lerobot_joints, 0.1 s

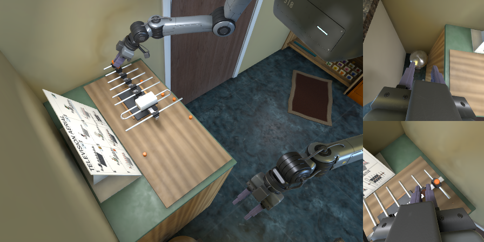R joints 5 15 23 78 -20 -47 17, 547 -512 160, 58 -18 -79, -30 -95 0, 14. L joints -34 18 -2 123 4 -51 23, 371 317 207, 63 11 -77, 17 -99 0, 44. Torso joints 653. Base. Camera 642 371 967, -25 -48 -84, -91 42 4
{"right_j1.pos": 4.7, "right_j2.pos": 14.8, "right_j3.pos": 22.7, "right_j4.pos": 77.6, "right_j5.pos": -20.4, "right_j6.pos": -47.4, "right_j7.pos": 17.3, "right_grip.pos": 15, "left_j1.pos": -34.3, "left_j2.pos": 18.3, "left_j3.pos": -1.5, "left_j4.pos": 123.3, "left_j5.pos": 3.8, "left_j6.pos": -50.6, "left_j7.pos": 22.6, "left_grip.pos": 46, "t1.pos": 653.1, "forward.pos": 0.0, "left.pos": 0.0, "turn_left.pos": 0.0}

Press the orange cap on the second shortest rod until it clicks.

{"right_j1.pos": 9.8, "right_j2.pos": 15.6, "right_j3.pos": 23.5, "right_j4.pos": 73.8, "right_j5.pos": -25.0, "right_j6.pos": -57.6, "right_j7.pos": 18.7, "right_grip.pos": 0, "left_j1.pos": -34.3, "left_j2.pos": 18.3, "left_j3.pos": -1.5, "left_j4.pos": 123.4, "left_j5.pos": 3.7, "left_j6.pos": -50.6, "left_j7.pos": 22.6, "left_grip.pos": 46, "t1.pos": 653.1, "forward.pos": 0.1, "left.pos": -0.1, "turn_left.pos": 0.0}
